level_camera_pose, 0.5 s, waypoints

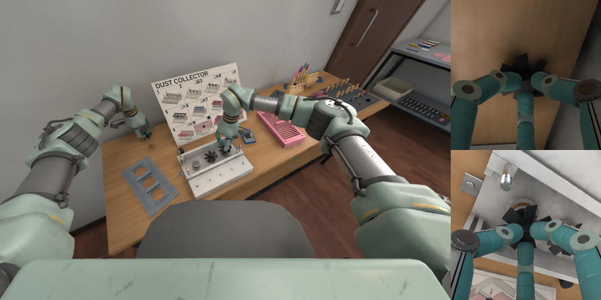R 0 523 433, -12 99 -3, -86 -13 -49, 11, tips 0 -12 144, 12 7 145, -12 7 145. L -425 568 552, -7 99 12, -92 -11 38, 12, tips 0 15 146, 12 -7 145, -12 -7 145. Base. Head 0 52. Camera 591, 0 79 61, 100 0 0
R500631358488599497414487451011t500500500i500500500m500500500 L394642388493599512408489538012t500500500i500500500m500500500 B500500500 E500500

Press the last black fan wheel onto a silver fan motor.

R500634358487599497414487451000t502509495i483492490m517492490 L394642388493599512408489538000t500490495i487507493m513508492
